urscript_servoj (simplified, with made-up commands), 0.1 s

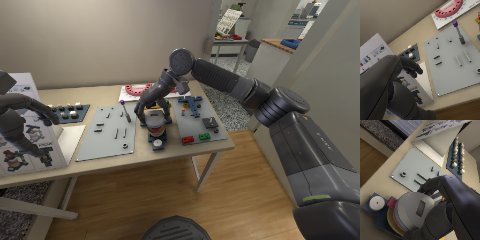R joints 99 26 -75 88 107 -72 -28, 507 4 917, -2 0 -100, 1 100 0, 73, tips 16 1 124, 24 88 126, 6 89 125, -10 42 56, -22 42 51. L joints 147 67 -99 135 89 -92 76, 394 248 1013, 1 0 -100, -99 -17 -1, 74, tips 15 -2 124, 24 -91 126, 7 -92 125, -10 -40 66, -21 -39 59. Torso joints 168. Base. Camera 172 -16 1247, 67 -16 -72, -20 -98 4
right: servoj([1.7349, 0.4544, -1.3017, 1.5314, 1.8617, -1.2599, -0.4950])
right: rq_move(62)
right: set_thumb([0.016, 0.001, 0.124])
right: set_index([0.024, 0.088, 0.126])
right: set_middle([0.006, 0.089, 0.125])
right: set_ring([-0.010, 0.042, 0.056])
right: set_little([-0.022, 0.042, 0.051])
left: servoj([2.5608, 1.1612, -1.7350, 2.3487, 1.5618, -1.6088, 1.3183])
left: rq_move(57)
left: set_thumb([0.015, -0.002, 0.124])
left: set_index([0.024, -0.091, 0.126])
left: set_middle([0.007, -0.092, 0.125])
left: set_ring([-0.010, -0.040, 0.066])
left: set_little([-0.021, -0.039, 0.059])
set_torso([0.168])
set_base([0.000, 0.000, 0.0000])

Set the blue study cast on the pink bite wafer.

right: servoj([1.7333, 0.4557, -1.3018, 1.5322, 1.8613, -1.2584, -0.4957])
right: rq_move(55)
right: set_thumb([0.016, -0.001, 0.124])
right: set_index([0.024, 0.091, 0.126])
right: set_middle([0.006, 0.091, 0.125])
right: set_ring([-0.010, 0.042, 0.057])
right: set_little([-0.021, 0.041, 0.052])
set_base([0.000, 0.000, -0.0003])
